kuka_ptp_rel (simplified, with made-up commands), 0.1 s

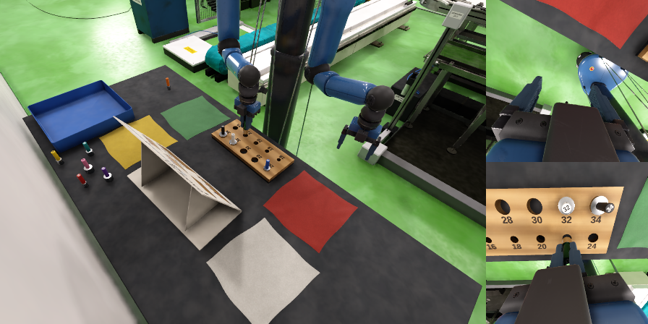R joints -46 -5 109 0 -104 52, 306 17 83, 1 0 -100, -10 -100 0, 13. L joints 53 -10 121 0 -111 -53, 250 440 122, 0 0 -100, 0 -100 0, 94. Torso joints 815. Base. Camera 1034 413 786, -58 -32 -75, -51 86 3

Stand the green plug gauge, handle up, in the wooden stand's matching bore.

R: PTP_REL {A1 -0.01, A2 -0.01, A3 -0.41, A4 0.00, A5 0.41, A6 0.01}
R: GRIP(0.4)
